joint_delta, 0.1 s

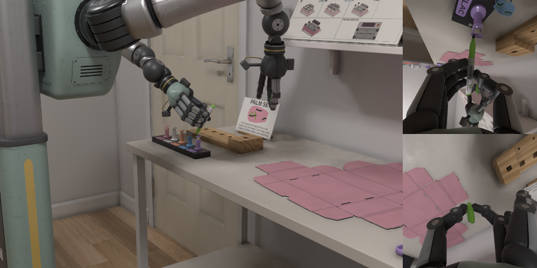R joints 114 38 -114 96 -73 17 88, 574 -211 182, 6 9 -99, 49 86 10, 5, tips 0 -12 144, 23 89 140, 0 10 145, -23 78 145. L joints 86 47 -113 129 -13 -18 -9, 451 -34 126, 30 -76 -57, 93 37 0, 6, tips 0 13 144, 23 -11 146, 0 -11 146, -23 -11 146. Torso joints 688. Base. Camera -445 -1340 448, 55 80 -23, 83 -56 -1

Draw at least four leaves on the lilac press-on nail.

R500500500500500500500495t500530482i500501499m500454461 L495493501495503497498494t500470483i500518491m500520490r500521489 B500500500
